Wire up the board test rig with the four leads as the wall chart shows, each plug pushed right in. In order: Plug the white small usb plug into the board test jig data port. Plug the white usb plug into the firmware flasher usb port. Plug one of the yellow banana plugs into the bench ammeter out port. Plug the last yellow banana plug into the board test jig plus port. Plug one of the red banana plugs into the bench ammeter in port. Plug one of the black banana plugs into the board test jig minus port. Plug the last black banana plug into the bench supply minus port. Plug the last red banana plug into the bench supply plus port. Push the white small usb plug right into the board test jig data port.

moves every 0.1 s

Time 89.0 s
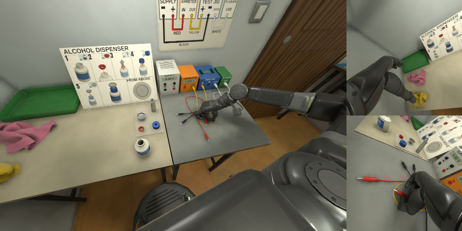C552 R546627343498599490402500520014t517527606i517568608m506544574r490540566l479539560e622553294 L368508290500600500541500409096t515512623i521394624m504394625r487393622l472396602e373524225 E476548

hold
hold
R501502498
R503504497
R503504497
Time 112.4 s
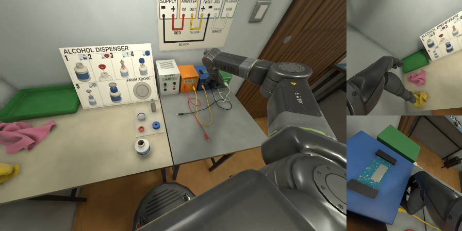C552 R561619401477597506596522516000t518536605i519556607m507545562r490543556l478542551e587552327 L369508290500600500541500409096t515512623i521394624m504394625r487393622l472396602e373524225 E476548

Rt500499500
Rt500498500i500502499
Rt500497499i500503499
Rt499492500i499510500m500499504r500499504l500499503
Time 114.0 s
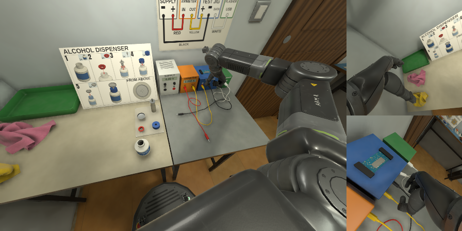C552 R558609393479598502590519540015t517526606i517569608m506544574r490541566l479539559e597548322 L369507290500600500541500409096t515512623i521394624m504394625r487393622l472396602e373524225 E476548

R478491469502469496500e520496485
R473494467502470497500e515496488
R469495465503471497500e513497489
R466497464503472498500e509499492
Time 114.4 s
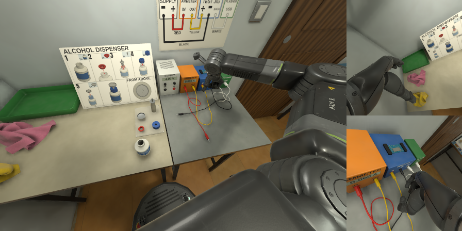C552 R549607380484599498567512573016t517525606i517569608m506544574r490540566l479539559e603547316 L369508290500600500541500409096t515512623i521394624m504394625r487393622l472396602e373524225 E476548

R464500464503472498500
R462503465503472499500
R461505465503473499500
R461507466503472499500
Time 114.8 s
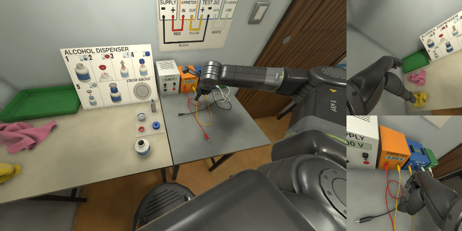C552 R534608367488599497536507593016t517525606i517569608m506544574r490540566l479539559e604549316 L368508290500600500541500409096t515512623i521394624m504394625r487393622l472396602e373524225 E476548

R461509468504472499500e495502505
R464514471504472500500e495501505
R467518474504473501500e494504505
R474520480503479501500e494508505
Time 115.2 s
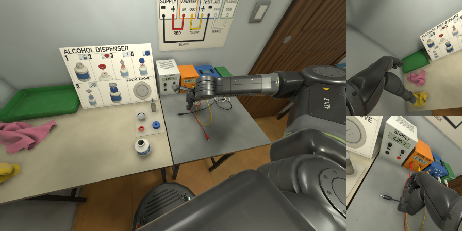C552 R520613355490599498499501600016t517525606i517569608m506544574r490540566l479539559e602549318 L368508290500600500541500409096t515512623i521394624m504394625r487393622l472396602e373524225 E476548

R484520486501488500500
R493515493500495500500
R498508498
hold
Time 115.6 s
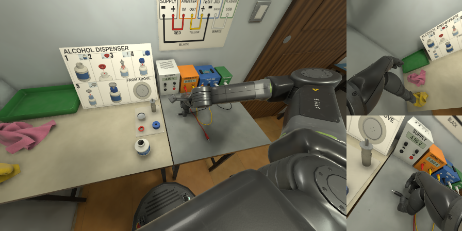C552 R515619351490600498487501599016t517525606i517569608m506544574r490540566l479539559e600552319 L369508290500600500541500409096t515512623i521394624m504394625r487393622l472396602e373524225 E476548

hold
R501499499
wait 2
R501506500
R500512500501499500500
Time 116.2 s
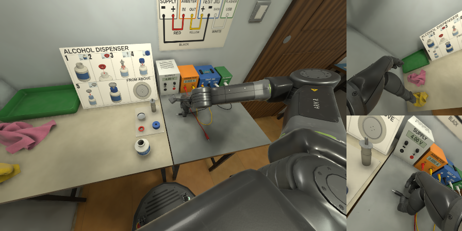C552 R516620352490599498487501599016t517525606i517569608m506544574r490540566l479539559e600552319 L369508290500600500541500409096t515512623i521394624m504394625r487393622l472396602e373524225 E476548

R500517500
R500516500
R501513500
R501510500
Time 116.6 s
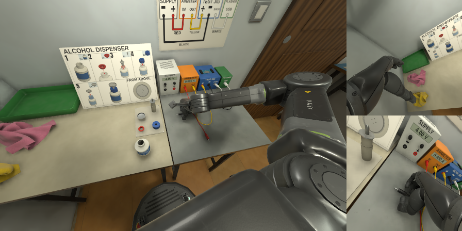C552 R515627352490600499486500599016t517525606i517569608m506544574r490540566l479539559e599555320 L369508290500600500541500409096t515512623i521394624m504394625r487393622l472396602e373524225 E476548

R501507500
R500504499
hold
hold
Rt500503500i500497500
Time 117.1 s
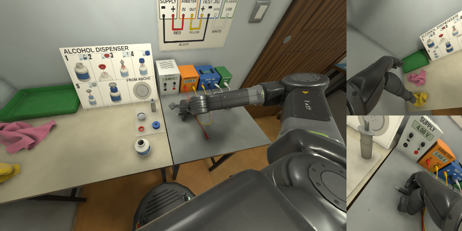C552 R515629352490600499487500599015t517526606i517569608m506544574r490540566l479539559e599556320 L369508290500600500541500409096t515512623i521394624m504394625r487393622l472396602e373524225 E476548

Rt501505500i501495500
hold
R501500500i501495500
Ri500495500
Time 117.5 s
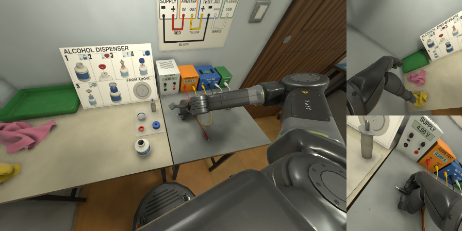C552 R515629352490600499486500599009t517530606i518564608m506544574r490540566l479539559e599556320 L369508290500600500541500409096t515512623i521394624m504394625r487393622l472396602e373524225 E476548

Rt500502500i500495500
Rt500503500i500495500
Rt500503500i501495500
Rt500503500i501495500
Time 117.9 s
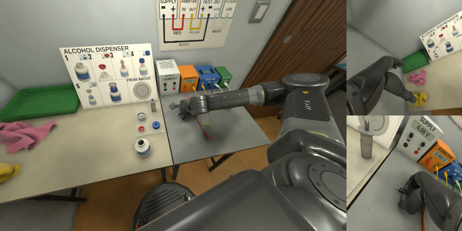C552 R516629352490600499487500599003t518533606i518558608m506544574r490540566l479539559e599556320 L369508290500600500541500409096t515512623i521394624m504394625r487393622l472396602e373524225 E476548

Ri500500501
Rt501507496i501494496m500500499r500500499l500501499
Rt502514492i503486491m500500497r500500497l501500497
Rt502519488i504481486l501501497
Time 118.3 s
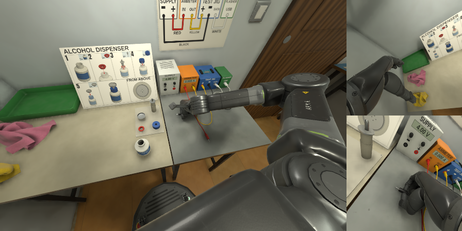C552 R516629352490600499487500599000t518535605i519556607m506544573r490541565l479539558e599556320 L369508290500600500541500409096t515512623i521394624m504394625r487393622l472396602e373524225 E476548

Rt502518489i504482488m500500497r500500497
R500495499t502519489i504481488m500500497r500500497l501500498
R499487499m500500497r500500497l500500498
R496475502500504501500i504481487m500500497r500500497l500500498
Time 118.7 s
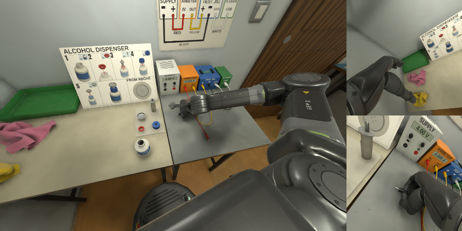C552 R515627352490600499486500599000t518536605i519556608m506544569r490540561l479540555e599555320 L369508290500600500541500409096t515512623i521394624m504394625r487393622l472396602e373524225 E476548

R490464506500510500500i504481486m500500497r500500497l500500498e489486509
R485464508500518500500e476485517
R483472508500525500500t503519488m500500497r500501497l500501498e465488522
R483483509500531500500e456493524
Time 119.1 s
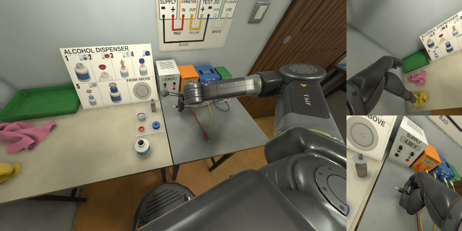C552 R511616354489599500503500600000t518536605i519556608m506544566r490540559l479540553e591551325 L369508290500600500541500409096t515512623i521394624m504394625r487393622l472396602e373524225 E476548

R483488510500533500500
R483492510500533499500m500501499r499501499l500501499
R484497510500532499500
R485500510500533500500
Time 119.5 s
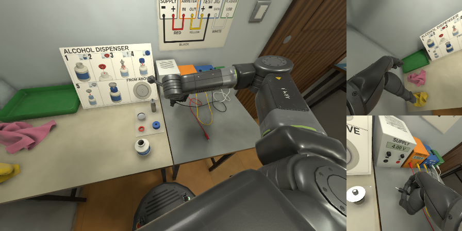C552 R504612359491599505550500587000t518536605i519556608m506545563r490542556l478541551e573550333 L369508290500600500541500409096t515512623i521394624m504394625r487393622l472396602e373524225 E476548

R487503510500533500500e458507509
R488505510500533500500e458501507
R490507510500533500500e458491505
R492507509500532500500e461491503
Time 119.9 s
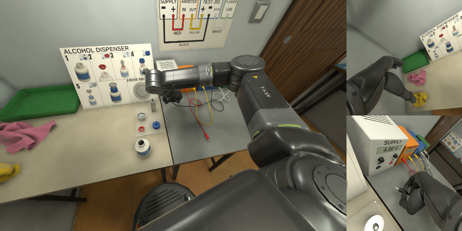C552 R499614363494599508580500561000t518536605i519556608m506545563r490542556l478542551e557551336 L369508290500600500541500409096t515512623i521394624m504394625r487393622l472396602e373524225 E476548

R494507509500532500500e464492501
R496508509500526500500e470499500
R497509510500517500500e479502499
R499507508500508500500
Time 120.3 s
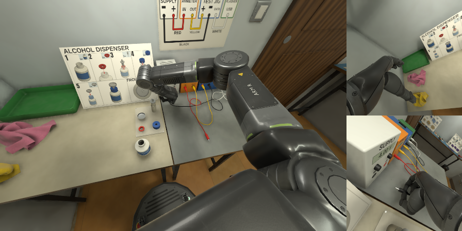C552 R497618367497599510597500524000t518536605i519556608m506545563r490542556l478542551e546550336 L369508290500600500541500409096t515512623i521394624m504394625r487393622l472396602e374524225 E476548

R501504504
hold
hold
hold
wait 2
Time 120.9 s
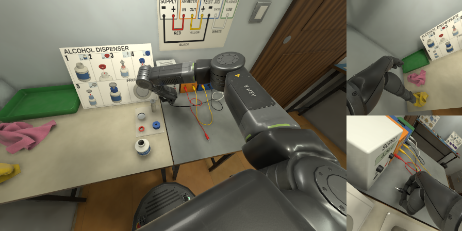C552 R497619368498600510598500522000t518536605i519556608m506545563r490542556l478542551e544551335 L369508290500600500541500409096t515512623i521394624m504394625r487393622l472396602e373524225 E476548

hold
R501499499
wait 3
Rt503519489i505480485r500501499
hold
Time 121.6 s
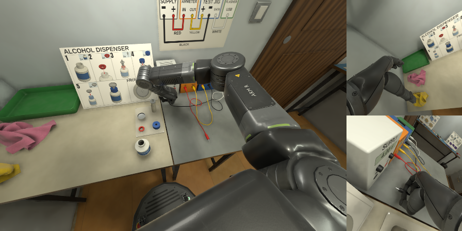C552 R497619368498600510598500522000t518536605i519556608m506545563r490542556l478542551e544551335 L369508290500600500541500409096t515512623i521394624m504394625r487393622l472396602e373524225 E476548

hold
hold
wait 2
R499499507500501500500
R496499515500502500500
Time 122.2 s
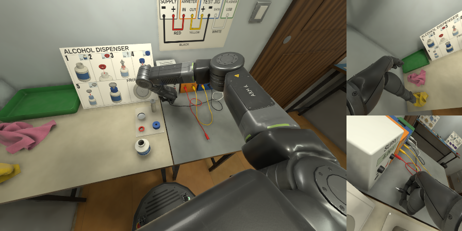C552 R496619369498600510598500521000t518536605i519556608m506545563r490543556l478542551e544551335 L369508290500600500541500409096t515512623i521394624m504394625r487393622l472396602e373524225 E476548

R494499523500503500500
R494499525
R495499523
R497498518
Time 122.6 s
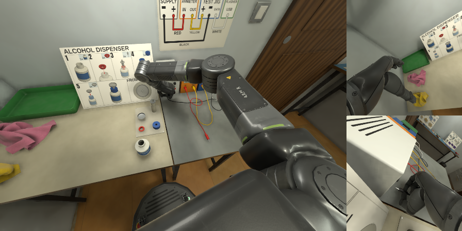C552 R494619379498600509598500519000t518536605i519556608m506545563r490543556l478542551e537552334 L369508290500600500541500409096t515512623i521394624m504394625r487393622l472396602e374524225 E476548

R498498513
R500499509501501501500
R500499506
R500499504
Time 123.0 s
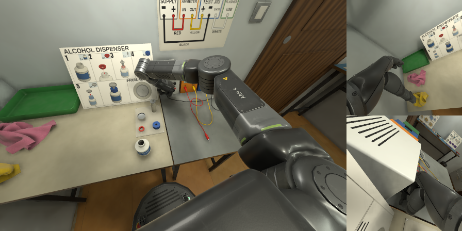C552 R493619383498599510598500518000t518536605i519556608m506545563r490543556l478542551e534553334 L369508290500600500541500409096t515512623i521394624m504394625r487393622l472396602e373524225 E476548

R500499503
R500499502
R501499501
hold
hold
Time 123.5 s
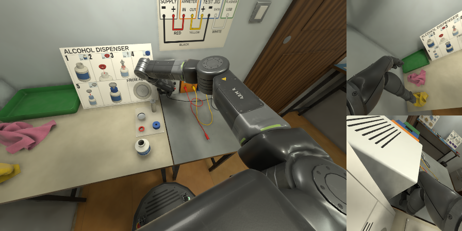C552 R493619383498599510598500518000t518536605i519556608m506545563r490543556l478542551e533553334 L369508290500600500541500409096t515512623i521394624m504394625r487393622l472396602e373524225 E476548

R500499502
R498499504
R497500505
R497500505
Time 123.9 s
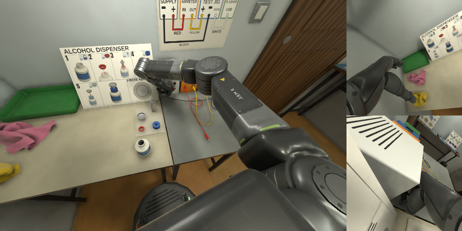C552 R492619385498599510598500518000t518536605i519556608m507545563r490543556l478542551e532554334 L369508290500600500541500409096t515512623i521394624m504394625r487393622l472396602e373524225 E476548

R497499506t503518490i505480484
R497499507
R497499508
R497499508
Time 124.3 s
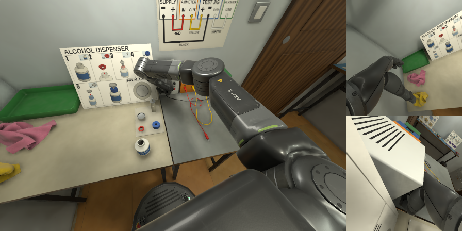C552 R491619386498599510598500517000t517536605i519556608m507545563r490543556l478542551e529554334 L368508290500600500541500409096t515512623i521394624m504394625r487393622l472396602e373524226 E476548

R497499507
hold
hold
hold
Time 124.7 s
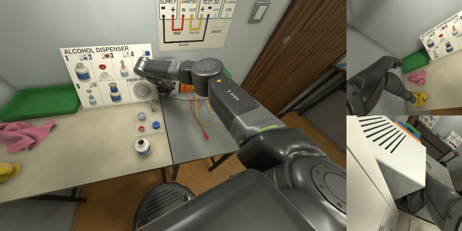C552 R491619387498599510599500517000t517537605i519556608m507545563r490543556l478542551e529555333 L368508290500600500541500409096t515512623i521394624m504394625r487393622l472396602e373524226 E476548

hold
R499499501
R501499499
R502499497
R501499497
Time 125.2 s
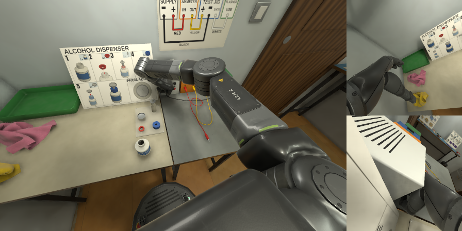C552 R492619386498599510598500518000t518536605i519556607m507545563r490543556l478542551e531554334 L369508290500600500541500409096t515512623i521394624m504394625r487393622l472396602e373524225 E476548

R501499497
hold
hold
hold
